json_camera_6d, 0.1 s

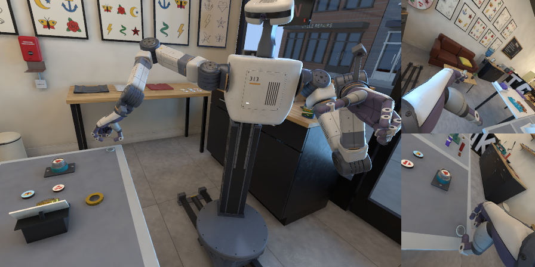R -384 36 854, -7 91 41, -99 -1 -15, 25, tips 17 19 107, 16 75 108, 6 44 74, -10 40 66, -22 39 60. L 310 -33 420, -84 41 -35, -50 -35 79, 96, tips 15 12 123, 21 -106 124, 4 -106 125, -13 -107 122, -28 -104 102. Base. Camera 449, 7 -91 -41
{"right": {"position": [-0.384, 0.036, 0.854], "rotation": [0.129, 0.414, -0.901, -0.989, -0.011, -0.147], "gripper": 0.025, "thumb": [0.017, 0.019, 0.107], "index": [0.016, 0.075, 0.108], "middle": [0.006, 0.044, 0.074], "ring": [-0.010, 0.040, 0.066], "little": [-0.022, 0.039, 0.060]}, "left": {"position": [0.310, -0.033, 0.420], "rotation": [-0.199, -0.841, -0.502, -0.501, -0.354, 0.790], "gripper": 0.096, "thumb": [0.015, 0.012, 0.123], "index": [0.021, -0.106, 0.124], "middle": [0.004, -0.106, 0.125], "ring": [-0.013, -0.107, 0.122], "little": [-0.028, -0.104, 0.102]}, "base": [0.000, 0.000, 0.000]}

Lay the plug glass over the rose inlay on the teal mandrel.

{"right": {"position": [-0.384, 0.037, 0.856], "rotation": [0.120, 0.414, -0.902, -0.990, -0.012, -0.137], "gripper": 0.025, "thumb": [0.017, 0.019, 0.107], "index": [0.016, 0.075, 0.108], "middle": [0.006, 0.044, 0.074], "ring": [-0.010, 0.040, 0.066], "little": [-0.021, 0.039, 0.059]}, "left": {"position": [0.310, -0.033, 0.420], "rotation": [-0.199, -0.841, -0.503, -0.501, -0.354, 0.790], "gripper": 0.096, "thumb": [0.015, 0.012, 0.123], "index": [0.021, -0.106, 0.124], "middle": [0.004, -0.106, 0.125], "ring": [-0.013, -0.107, 0.122], "little": [-0.028, -0.104, 0.102]}, "base": [0.000, 0.000, 0.000]}
